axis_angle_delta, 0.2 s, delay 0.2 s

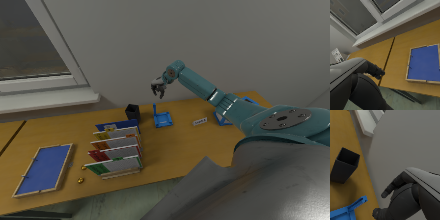R 574 -363 193, 0 0 -100, 99 17 0, 16, tips 15 25 124, 15 68 126, 6 44 74. L 438 375 272, 0 0 -100, -95 -31 0, 96, tips 15 12 123, 21 -106 124, 4 -106 125. Base. Head -39 47. Camera 120 -48 654, 53 -43 -73, -63 -78 0

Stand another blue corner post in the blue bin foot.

right position: -0.1 -0.1 0.0; rotation: 0.85 -0.49 -0.18 0.1; gripper: 1.6; thumb: 0.0 0.0 0.0; index: 0.1 -0.1 0.0; middle: 0.0 0.0 0.0
left position: -0.1 -0.1 0.1; rotation: 0.79 -0.62 0.01 0.1
base: -5.2 -4.1 -10.1
head: 0.1 0.0
